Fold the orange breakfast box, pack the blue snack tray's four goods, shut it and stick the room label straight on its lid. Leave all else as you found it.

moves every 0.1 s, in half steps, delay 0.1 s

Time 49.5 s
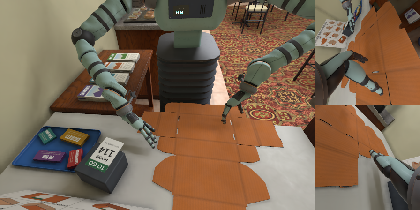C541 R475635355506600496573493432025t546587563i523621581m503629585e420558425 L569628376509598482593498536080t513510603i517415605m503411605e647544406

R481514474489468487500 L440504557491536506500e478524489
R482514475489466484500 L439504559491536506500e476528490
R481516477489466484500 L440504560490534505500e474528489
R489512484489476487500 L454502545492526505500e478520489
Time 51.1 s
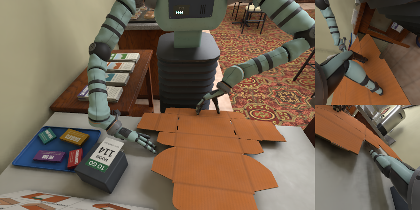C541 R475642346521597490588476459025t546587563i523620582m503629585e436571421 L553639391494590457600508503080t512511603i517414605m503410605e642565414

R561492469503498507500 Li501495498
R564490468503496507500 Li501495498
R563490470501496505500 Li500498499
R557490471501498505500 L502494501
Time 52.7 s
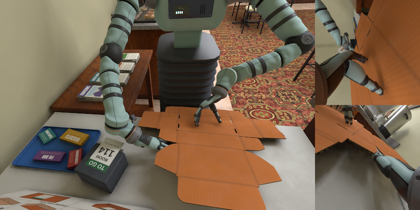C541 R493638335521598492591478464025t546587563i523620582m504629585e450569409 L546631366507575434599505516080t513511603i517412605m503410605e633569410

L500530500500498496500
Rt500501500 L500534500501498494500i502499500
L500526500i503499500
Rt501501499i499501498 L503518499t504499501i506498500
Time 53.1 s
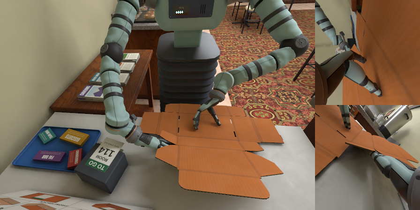C541 R493638336520598492591478464025t546587564i523619583m503629585e451569409 L546635367509574433598504517080t508511602i512412604m503410605e631572411

Rt499502498 L503512499501500498500t506499501i507498500
Rt498502498i499502498 Lt508499501i508498500
Rt502501498i500501498 L503512499i509499500
R502494501498500499500t499502498i500502498 Lt509498501i509499500
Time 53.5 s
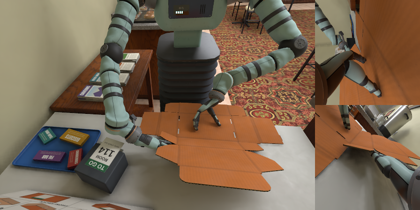C541 R493638336520598492591478464025t545587563i522620582m503629585e451569409 L546635366509574433598504518080t508511602i513411604m503410605e631572411

R503496499488496500500t501501497 Lt510498501i510499500
R505496499476490504500t503500498i500501499 Lt511498501i510499500
R507496500468488506500t501501498i501500499e480510518 Li511499500
R507498500465488507500 Lt512497502i509499500
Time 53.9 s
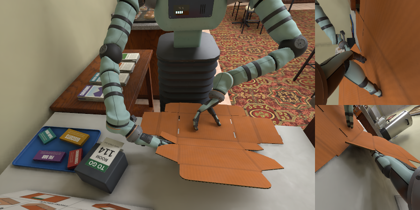C541 R494638335519596478593476473024t544589562i522620581m503629585e448571412 L546635366509574433598504518080t509512602i514411604m503410605e631572411

R505496499465486507500t503500499i501501499 Li510499500
R507494497465486507500i501500500 Lt512496502i510499500
R507492497465486507500t502499499i501500500 Lt513496501i511499500
R505492499467484508500i501500500m501500500 Li511500500
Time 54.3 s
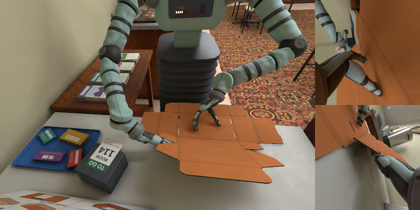C541 R495637333517588456596476488023t546588561i522620581m503629586e447574416 L546634366509573433598504518080t510511603i515410604m503410605e631572411

R507490500467484508500t504498500i501500501 Lt514497501i511500500
R506490501467484508500t502499501 Li512500500
R504488500466484510500t500499502i502500500 Li512501500
R504484498466482510500i501500500m501501499 Lt515496501i512501500
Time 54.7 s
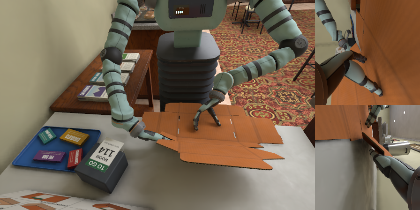C541 R496635332518577439598480504025t548587561i523620582m503628587e447577420 L546634366509573433598504518080t511512603i516411604m503410605e631572411

R505484499467482508500t498500501i501501499 Li513501500
R507484497467484508500m501501498 Li513502500
R508482498466482505500m501502498 Lt515495502i512504501
R508482498466480505500 Li512506502
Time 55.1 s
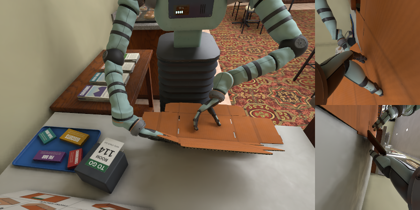C541 R497631330524561425597488521025t547587562i524621581m504628587e448580422 L546634366509573433598504518080t512512603i517411603m503410605e631572411

R508482498468482506500i500500499 Lt514494502i511509503
R510480499469482505500i499500499m500501498e506506501
R512478500467480504500i499500499e507504500 Li511509502
R511478502468480502500i499502497 Lt514493502i511510502
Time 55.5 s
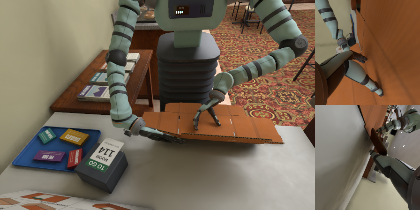C541 R499626329534543416593498536024t547587562i523619583m505627588e450582423 L546634366509573433598504518080t512512603i517411604m503410605e631572411

R515478507469480500500i500502497m499503496 Li511510502
R516476512469480500500 Lt514492502i511511502
R517474515469478500500m499504494 Li510513503
R517476518472478500500m498504494e514510504 Lt514491502i510514503
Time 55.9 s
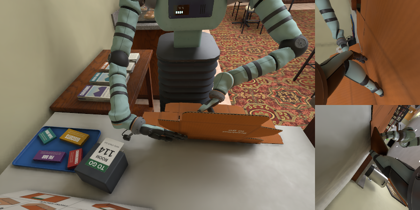C541 R502621331547523415586508550023t547587562i522619583m505626589e452583423 L545634366509573433598504517080t513513602i518412604m503410605e631572411

R520474529479478508500m498504493e501512514 Li509516503
R523472542485480517500m498504493e477508526 Lt514490503
R522478548491484523500m498504492 Lt514489503
R520486547496486526500m498505491
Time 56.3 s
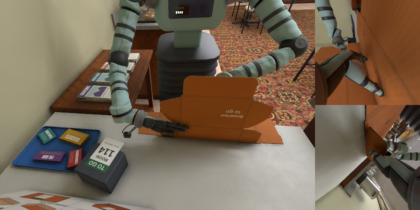C541 R507616339557519420576524560023t546587562i522619583m504627589e449585428 L545634366508573433598505517080t513513602i518412604m503410605e631572411

R518492544501488526500i500499501 Lt514489503
R517498538502492524500i500502498m499504491 Lt514488503
R509500527501494517500m500506491
Rm501504493 Li508515503
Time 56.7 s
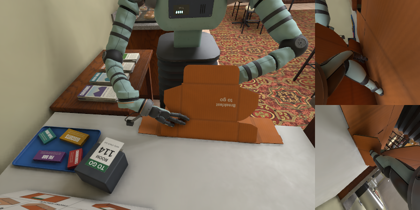C541 R510615346557529423568537564024t546587562i522618585m502629581e443583431 L545634366508573432598505517080t513511603i518414605m503410605e631572411

R494500482505502491500i501503496m501504496
R483500459510510476500i501503496 Lt513489503i508514503
R475508449514518473500i501503496m502502500
R474516451515522476500i500503497
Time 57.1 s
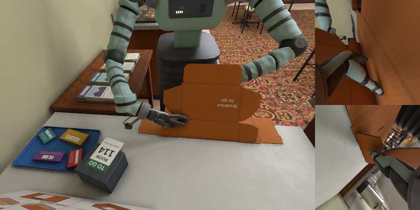C541 R507616339555527421576523561026t546587562i522619583m502632578e447583428 L545634366508573432598505517080t513511603i518414605m503410605e631572411

R472522457519524484500m502500501 Lt513489503
R474526466523524493500i500502498m502500502
R483518478515516498500i500500499m501499502
R491508492m501499502
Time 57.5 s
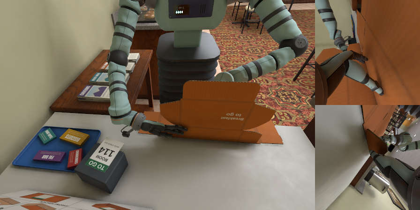C541 R502621332545534417586509551027t546587562i523622580m504632580e451583424 L545634366508573433598505517080t513511603i518414605m503410605e631572411

hold
R500498500500502500500 Li507513502
R500498500i500501499m500499502 Lt512488502
R498500499502500501500i500502498
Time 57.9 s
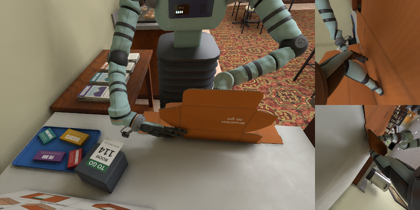C541 R501621332544534417587509549026t546587562i522620583m505631582e451583424 L545634366508573433598505517080t513511603i518414605m503410605e631572411

R485510493511506502500i500501498m499499502
R471524487523516505500i500502498m499497504
R451528492530516509500i500501499
R433528502532512513500i500499500m500498502
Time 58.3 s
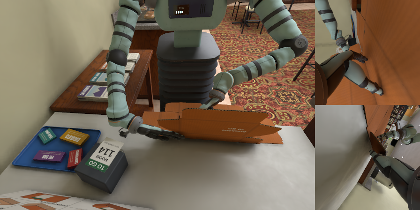C541 R495626330536547419590505543026t546587562i522622580m504629586e449581422 L546634366509573433598504518080t513511603i518413605m503410605e631572411

R430526511532512513500i500499501m500500499 Lt513488503
R437520515529512510500m500501499e461480499
R457508532521510508500 Li507514503
R482492550512510503500
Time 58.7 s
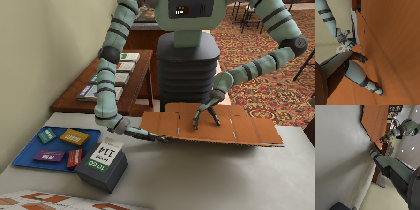C541 R481631335525565428593504536025t546587562i522621581m504629586e440577424 L545634366508573433598505517080t513511603i518414605m503410605e631572411

R500482558515512502500
R510480560524514503500m500501499
R518482555529518506500
R526482546531518507500
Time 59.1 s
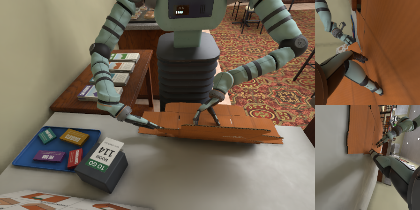C541 R482628348514577437597503525025t546587562i522621581m504628587e429574432 L545634366508573432598505517080t513511603i518414605m503410605e631572411

R532484536532518505500m500502497
R536488529530520504500
R540492522530522504500m500503495
R542496516532522505500m500502497
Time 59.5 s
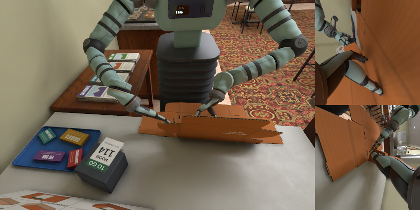C541 R489626356502589455599503510025t546587562i522621581m504628586e426569429 L545634366508573432598505517080t513511603i518414605m503410605e631572411

R544500508530522504500
R543504503528522503500m500500499 Lt513487503
R529502499520514503500
R512500500
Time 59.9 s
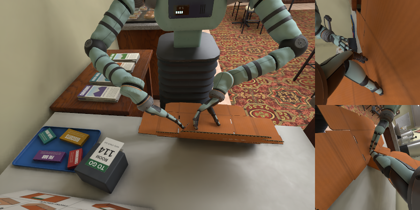C541 R497627358494596473600505496025t546587562i522621581m504628585e431568422 L545634366509573433598505517080t513510603i518414605m503410605e631572411

R487496499492494498500m500501500
R466492498479484496500m500501500
R459494494473478495500 Lt514488503
R460498489473478495500
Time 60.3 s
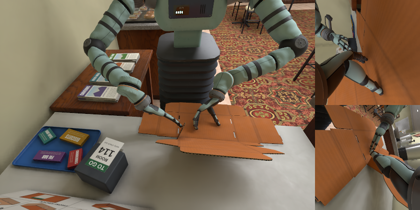C541 R492626357499592461600503506025t546587562i522621581m504629585e427569427 L545634366509573433598504517080t513510603i518414605m503410605e631572411

R466500491482486496500
R472502500492496498500m500500501
R483504513505508499500
R491504523519516500500
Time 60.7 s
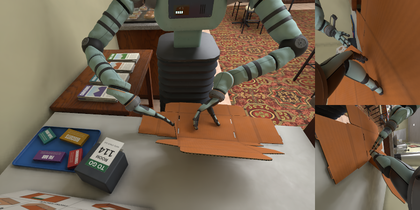C541 R486627357503589455600501509026t546587562i522621581m504630585e424569431 L545634366508573433598505517080t513510603i518414605m503410605e631572411

R495504527528522500500m500500499
R498502529529524499500m500501498
R496502530529522499500m500500499 Lt513489502
R496504530529522499500m500500501
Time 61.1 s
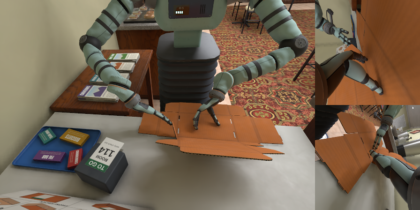C541 R484628365498597475600500492026t546587562i522621581m504630584e422566432 L545634366508573433598505517080t513510603i518414605m503410605e631572411

R496506537527524498500
R494504548525524494500
R493506561522524487500 Li508513502
R492508570518524483500m500501499
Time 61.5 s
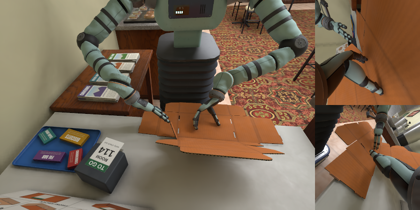C541 R483629376500600493597498474025t546587562i522621581m504629586e418565437 L545634366509573433598504517080t513511603i518414605m503410605e631572411

R494504548512518488500
R499502518
Rm500501499
Li508514503
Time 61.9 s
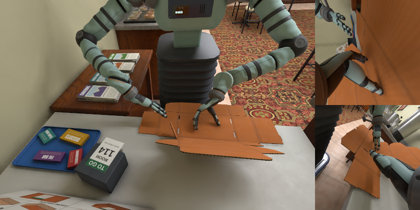C541 R482630383505600498594495466026t546587562i522621581m504630585e415565443 L545634366509573432598504517080t513511603i518414605m503410605e631572411

R501498498 Lt513489503
Li508513503
R501498498
R502500497
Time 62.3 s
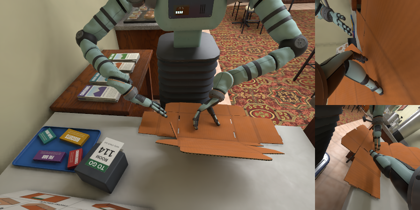C541 R482630383505600498594495466026t546587562i522621581m504631584e415565442 L545634366508573432598505517080t513510603i518414605m503410605e631572411

hold
hold
R529500529500506500500 L506496501505500496500
R558502559502512501500 L507476500509500496500
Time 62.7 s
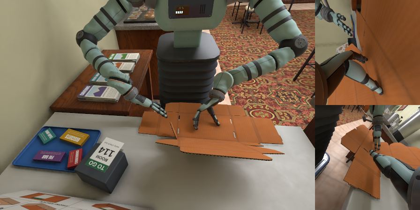C541 R485631385505600498593495465026t546587562i522621581m504631584e415566444 L546633366509574433598504518080t517507605i521416606m503410605e631571410

R568502569501514503500 L510476499520504498500t509494501
R569500575501516503500 L511484497531506503500t499502500i500499500
R569500575501516503500 L512490496535506505500t490508498i496488498
R568502574502514501500 L512494496537506504500t489509498i495487497
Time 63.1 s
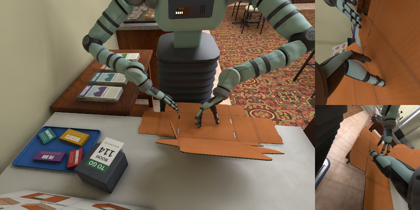C541 R500632401502600499589497454026t546587562i522621581m504631584e420575453 L548630366506586449599502515075t521504605i524421607m503410605e633561403

R567504571502514501500e552562564 L512496496537506504500t492507498i495490497e490422447
R567504571501514503500e562562571 L513496494537506504500t496504499i496495498
R567502571501516503500e567554571 L513494494537506504500
R568504569501516503500 L512494496537506504500i498499500
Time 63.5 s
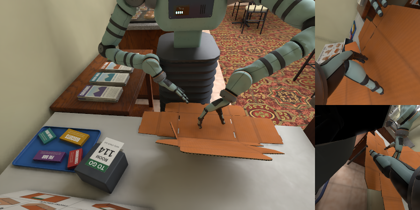C541 R514633416501600500583499444026t546587562i522621581m504631584e433588468 L550630365501596473599502511080t513510603i519411604m503410605e630544392

R565522558501514503500 L509496496539506505500
R558544542501512503500 L511498493535504505500
R549566523502510504500 L513506487524502503500
R538574507502508504500 L508516491514502499500
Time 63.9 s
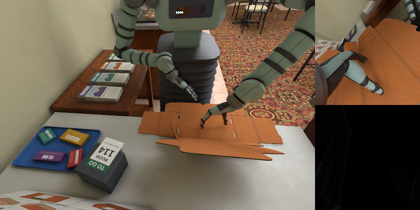C541 R527642425498600501577502436026t546587562i522621581m504631584e448595478 L552631364497600497600504508080t513511603i518411604m503410605e611526381

R523548500 L504524498507502500500
L502528501
R501500503500500500500 L502518504
hold
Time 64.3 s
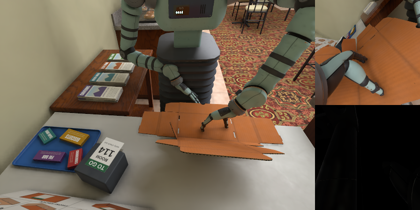C541 R530649426497600502576503435026t546587562i522621581m504631584e452596478 L552634364496600500600504507080t512512603i518411604m503411604e606527380

L503518502501500498500t500498501
hold
hold
Lm501499502
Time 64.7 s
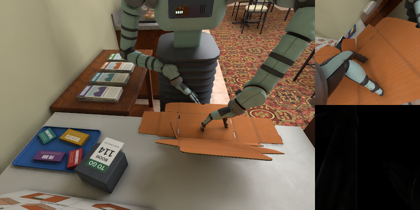C541 R530649426497600502576503435026t546587562i522621581m504631584e452596478 L552634364497600500600503507080t513512603i518411604m503410604e606527380

R503498480
R505496449 Lt501498501
R505482442
R504460463 Lt501498501
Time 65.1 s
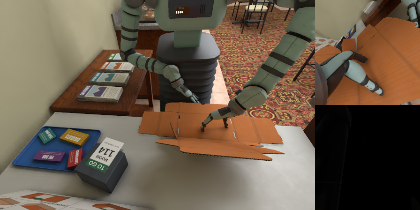C541 R531648418497600502576504435026t546587562i522621581m505630584e453597472 L553634364496600499600504508080t513511603i518411604m504410605e607527380

R501444479499500497500m499499501
R499436483498502496500m498500500
R499436478m497500499 Lt500497501m500500502
R498440468498500496500m497502497
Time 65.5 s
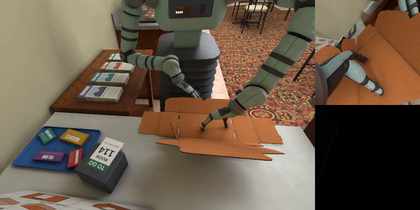C541 R531635414499600501576502435025t546587562i522621581m505628587e454598470 L553634364496600499600504508080t513511603i518411604m504410605e607527380

R495448457498500496500
R493456446498502496500m498502497 Lm500500501
R491470441496502495500
R491484438m496503496
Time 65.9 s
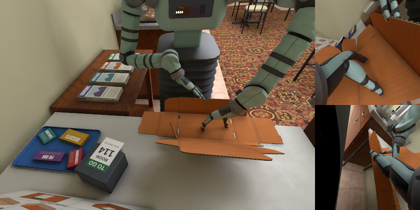C541 R530627404501600499576498435023t546587562i522621581m507624590e454597461 L553634364496600499600504507080t513511603i518411604m503410606e607527380

R491496438496502495500m495504495 Lt501497501
R490506443496502495500m494505494 L501518503
R491510457m494505495
R495504478m493504496
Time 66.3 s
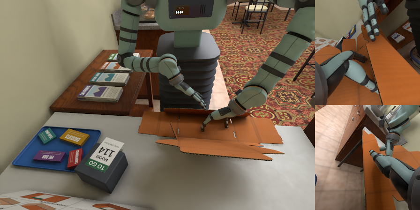C541 R529628393503600497576495436025t546587562i522621581m507628586e452596454 L553634364496600499600504507080t513511603i518411604m503410605e607527380

R499496506m493504496
R504488535502502501500m492502497
R506490555502502504500m493502497
R509498562504502505500m495502498
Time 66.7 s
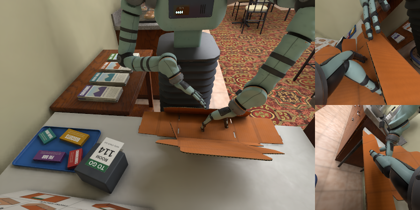C541 R529626400503600497576496435027t546587562i522621581m501633580e453597458 L553634364496600499600504507080t513511603i518411604m504410605e607527380

R500510558504500505500m497500501
R483520551506498506500m498498503
R459520536508496507500m499495507
R431516521508494507500m498491513 Lt501496501
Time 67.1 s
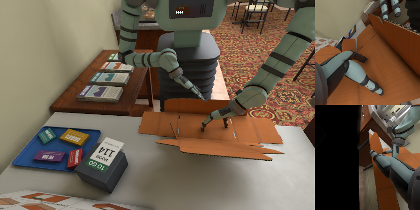C541 R526628411500600499578500437030t546587562i522621581m505638572e449596467 L553634364496600499600504508080t513510603i518411604m503409606e606527380

R412512510509494508500m495492512 Lm501502500
R409508508509494508500m496493509
R413504508508492507500m502499501 Lt499498501
R416502507506492506500m503501498 Lm502503501
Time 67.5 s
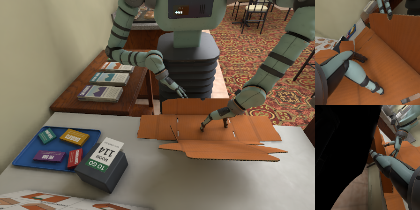C541 R507631413495600504581506442024t546587562i522621581m501626589e432587468 L552634363497600500600503508080t514511603i518411604m502409604e606527380

R420500505505492508500m502500500 Lt498497501
R423498500505490508500m501503496
R437496485503488507500 Lm502504502
R458490461500488504500 Lt498498500
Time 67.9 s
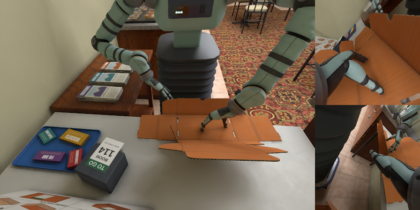C541 R490631413490599505585512449024t546587562i522621581m503626589e419576467 L552634363497600500600503508080t514510603i518411604m503409604e606527380

R476486443495486504500 Lm503505502
R488486439491480506500 Lt497498500
R496486437490474505500 Lm503505502
R505484438490472505500
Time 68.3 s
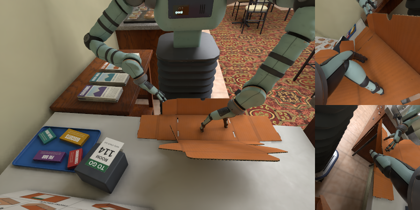C541 R486628400486599498592512462024t546587562i522621581m505626590e416572455 L552634363497600500600503508080t514511603i518411604m503409605e606527380

R516484439487472506500m499504495
R527486444485470505500 Lt496497500m503506502
R536488452485470505500m498505493 Lt496496500
R545490460486470503500m498505493 Lt496495501
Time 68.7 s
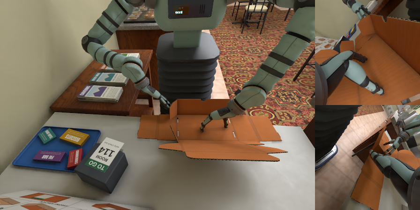C541 R490626387484597484598513483024t546587562i522621581m505626590e420571442 L552634363497600500600503508080t514511603i518411604m503409605e607527380

R554494472486470503500m498505492 Lt496494501
R559500487489474503500m498505492
R548502494492484502500m500501498 Lt495492501m503507502
R524500498 Lt495492501
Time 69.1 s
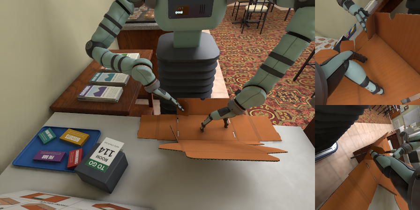C541 R501626382486595473599515500024t546587562i522620582m503628587e427574435 L552634363497600500600503508080t514511603i518411604m503409605e607527380

R493498503500502500500i501501498m501500500
R465494504505512499500m501500500e479492523 Lm502509502
R450494509509520496500i501501499 Lt494494500
R454498519511526497500i501500500 Lt494495500m502510502
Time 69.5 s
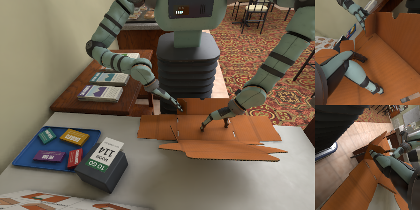C541 R495625384485596478599513493024t546587562i522621581m504626590e423573439 L552634363497600500600503508080t514510603i518411604m503408605e606527380

R460506523511528497500
R464514520508530495500m500501499 Lm503511502
R472518523504532493500
R482516529502534492500 Lt494494501m503511503
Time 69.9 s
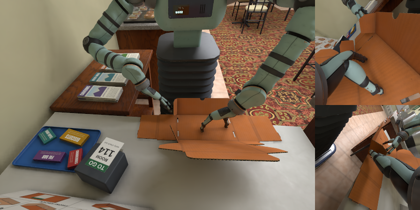C541 R487628389485598487595510471024t546587562i523620581m504626589e419572449 L552634363497600500600503509080t514511602i518411604m503408605e606527380

R490512532503534490500m500501498 Lm503512503
R495506532503532490500i499500500 Lt493494501
R497502536503532490500 Lm503512502
R497504540503534490500m500500499
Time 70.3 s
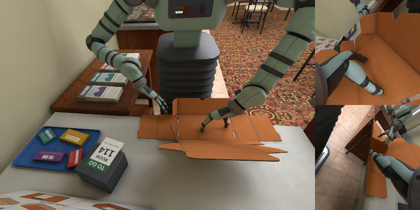C541 R486630397491599493585504448023t546587562i522620581m504625590e419575461 L552634363496600500600504509080t514511602i518411604m503409605e607527380

R496504542503534490500m500504495 Lm503512502
R497502543503532490500e516514578
R498502541503532490500 Lt493493500
R498504541503532490500 Lm503512502
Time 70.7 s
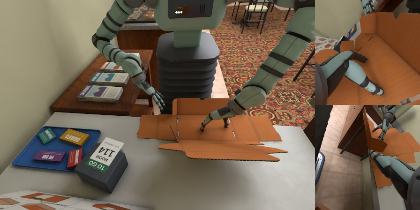C541 R484631406498600497569500428024t546587562i522620581m504626589e422578478 L552634363496600500600504509080t513511602i518411604m503409605e607527380

R499504532502524492500
R501502514500512496500 Lm503513502
hold
hold
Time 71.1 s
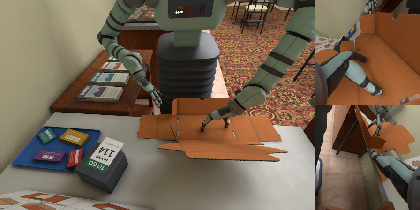C541 R484632411502600498560497420024t546587562i522620581m504626589e424578486 L552634364497600500600503509080t512510602i518411604m503409605e607527380

R501498498
hold
Lm503514502
Lm502514501
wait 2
